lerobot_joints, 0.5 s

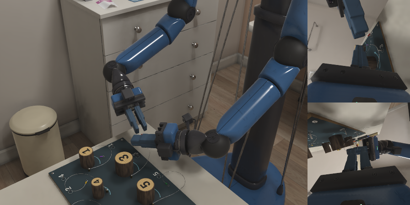R joints 1 5 66 75 -71 -97, 488 -16 864, 24 91 -35, -95 29 12, 14. L joints -2 4 58 95 -54 -25, 527 18 856, 53 -82 -20, -11 17 -98, 0. Torso joints 775. Base. Camera 958 626 1491, -52 -64 -56, -77 63 0
{"right_j1.pos": 0.5, "right_j2.pos": 4.8, "right_j3.pos": 65.9, "right_j4.pos": 74.5, "right_j5.pos": -70.8, "right_j6.pos": -96.8, "right_grip.pos": 15, "left_j1.pos": -2.3, "left_j2.pos": 4.3, "left_j3.pos": 58.4, "left_j4.pos": 95.4, "left_j5.pos": -53.7, "left_j6.pos": -25.3, "left_grip.pos": 0, "t1.pos": 775.4, "forward.pos": 0.0, "left.pos": 0.0, "turn_left.pos": 0.0}

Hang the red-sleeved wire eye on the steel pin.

{"right_j1.pos": 0.1, "right_j2.pos": 5.6, "right_j3.pos": 63.0, "right_j4.pos": 76.2, "right_j5.pos": -69.7, "right_j6.pos": -99.1, "right_grip.pos": 15, "left_j1.pos": -2.3, "left_j2.pos": 4.3, "left_j3.pos": 58.3, "left_j4.pos": 95.5, "left_j5.pos": -53.7, "left_j6.pos": -25.4, "left_grip.pos": 0, "t1.pos": 775.4, "forward.pos": 0.0, "left.pos": 0.2, "turn_left.pos": 0.0}
